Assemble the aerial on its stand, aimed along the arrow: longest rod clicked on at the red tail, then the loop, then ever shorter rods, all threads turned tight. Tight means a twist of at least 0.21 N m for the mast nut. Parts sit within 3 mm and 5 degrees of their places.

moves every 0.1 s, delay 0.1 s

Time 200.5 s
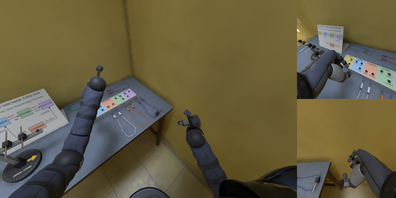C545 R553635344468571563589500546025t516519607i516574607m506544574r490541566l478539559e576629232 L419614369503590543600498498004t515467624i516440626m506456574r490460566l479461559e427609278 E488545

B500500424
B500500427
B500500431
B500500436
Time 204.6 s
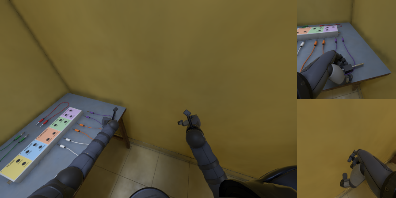C545 R553635344467571563588500547025t516519607i516574607m506544574r490541566l478539559e577628232 L427681372512582556598500479021t515478624i515428626m506456574r490460566l479461559e428619265 E488545

Lt500495500
Lt500496500i500506500
Lt500497500i500506500
Lt500497500i500506500
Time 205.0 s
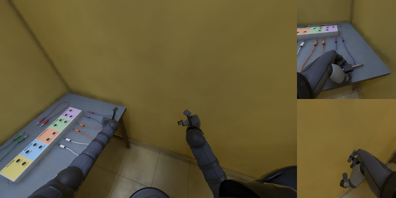C545 R553635344467571563588500547025t516519607i516574607m506544574r490541566l478539559e577628232 L427681372512582556598500479013t515473624i515434626m506456574r490460566l479461559e428619265 E488545

Lt500496500i501506500
Lt500496499i501506498
Lt501488496i502513495m500500497r500500497l500499498
Lt502480493i503520492l501500497
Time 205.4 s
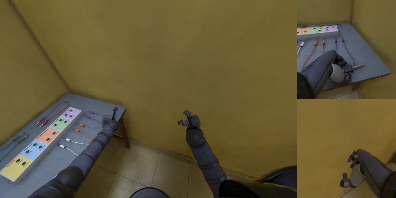C545 R553635344467571563588500547025t516519607i516574607m506544574r490541566l478539559e577628232 L427681372512582556598500479009t515472625i516438626m506456574r490460566l479461559e428619265 E488545

Lt502478492m500500497r500500497
Lt502478493i503519493m500500497r500500497l501499498
Lt502479493i504520492m500500497r500500497l501499498
Lm500500497l500500498
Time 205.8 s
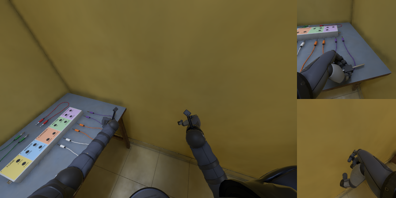C545 R553635344467571563588500547025t516519607i516574607m506544574r490541566l478539559e577628232 L427681372512582556598500479008t515470624i515439625m507456570r490460562l479460556e428619265 E488545

Lm500500497r500500497l500500498
E501500
Lm500500497r500499497l500499498 E513499
E536496
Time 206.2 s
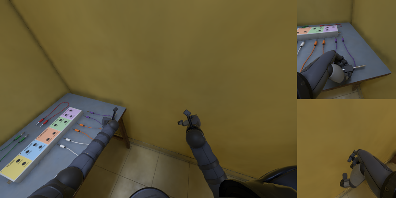C545 R553635344467571563588500547025t516519607i516574607m506544574r490541566l478539559e577628232 L427681372512582556598500479007t515470624i518439625m507456567r490460559l479460554e428619265 E488545

Lt504480494m500500497r500499498l500499498 E565493
E595490
E620488
Li501520492m500499499r500499499l500499499 E641486
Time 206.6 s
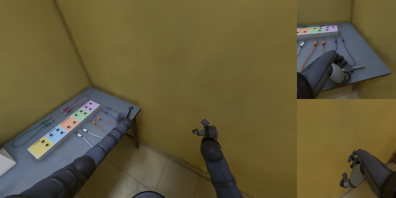C544 R578635328483571569597500525025t516519607i516574607m506544574r490541566l478539559e575629214 L462682385525582552590500457008t515470624i518439625m507456564r490459557l478459552e438620281 E502544

E654485
E660484
Lt504479493r499498499 E657484
E647485
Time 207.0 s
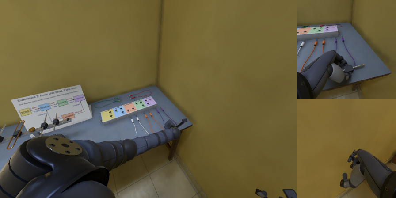C539 R624637249533571562588500453025t516519607i516574607m506544574r490541566l478539559e545631167 L577683369553582521538500407008t516470624i516439625m507455563r490458556l478458551e489621308 E544540

E630487
E606490
E576493
E544496
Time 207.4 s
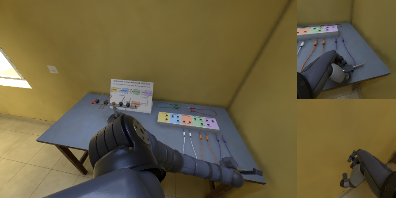C536 R619638186560571538554500416025t516519607i516574607m506544574r490541566l478539559e509632152 L636684313557582493487500401008t517470624i516439625m507455563r490457556l478458551e529622303 E573537

hold
hold
hold
hold
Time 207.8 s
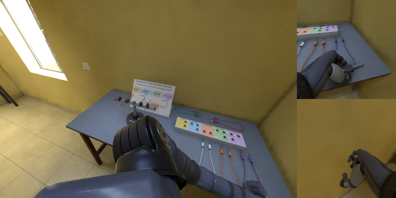C536 R611638168565571529540500409025t516519607i516574607m506544574r490541566l478539559e498632152 L648685292555582484473500404008t517470624i516439625m507455563r490457556l478458551e540623298 E582536

hold
hold
L498489501500499499500
L495478505499498498500
L483479518498495496500t501479493e478507524
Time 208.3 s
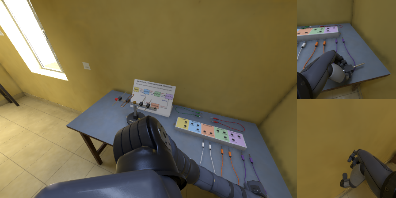C536 R611638168565571529540500408025t516519607i516574607m506544574r490541566l478539559e497632152 L647680292557581484474500403008t517470624i516439625m507455563r490457556l478458551e538624300 E582536

L469485531497493494500e466510532
L463489536497492494500e460509532
L463490537497493495500e462505528
L465491536498493497500e463501527
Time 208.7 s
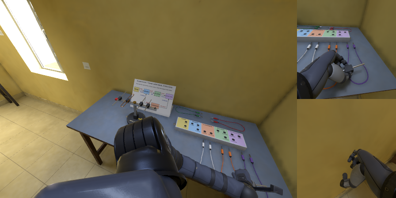C536 R611638168565571529540500408025t516519607i516574607m506544574r490541566l478539559e498632152 L634674305564576487483498401008t516470624i516439625m507455563r490457556l478458551e526626310 E582536

L465491535499493497500e465498525
L464491535499493497500e464496524
L464490536499493498500e465494524
L464489536499493499500e467492523
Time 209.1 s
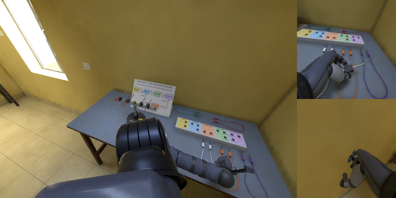C536 R611638168565571529540500408025t516519607i516574607m506544574r490541566l478539559e497632152 L616669323568573494495496400008t516470624i516439625m507455563r490457556l478458551e506625325 E582536

L464489535499492499500e468490521
L464488535499491499500e468487520
L465487534499491499500e469485519
L465486534499491499500e470484518
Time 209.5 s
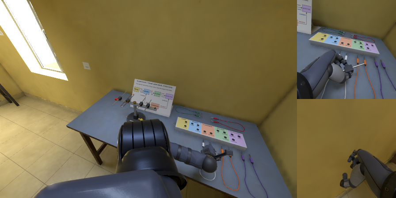C536 R611638168565571528540500408025t516519607i516574607m506544574r490541566l478539559e497632152 L600664339570572501508494401008t516470624i516439625m507455563r490457556l478458551e491620334 E582536

L464486533499491499500e471482517
L464485533499490500500e473481516
L465483533499489500500e475480514
L465482532499488501500e477480513
